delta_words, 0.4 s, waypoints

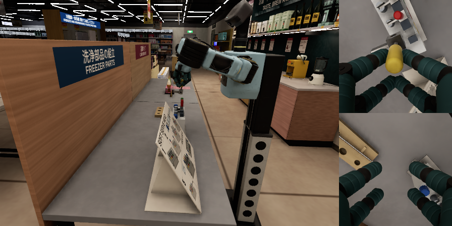R 85 255 1397, 0 100 0, 67 0 -74, 30, tips 19 -23 131, 19 23 131, -19 23 131, -19 -23 131. L 66 219 1083, -11 97 20, 83 20 -52, 9, tips 18 12 130, 19 -13 130, -19 -5 130, -19 5 130. Base. Camera 1375, 1 34 94, 100 -2 0

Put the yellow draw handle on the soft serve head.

R right 0 tipaway 0 open 1t500500500i500501500m500499500r500500500 L right 0 close 9t501475485i499542467m500537469r500464468 B493479548
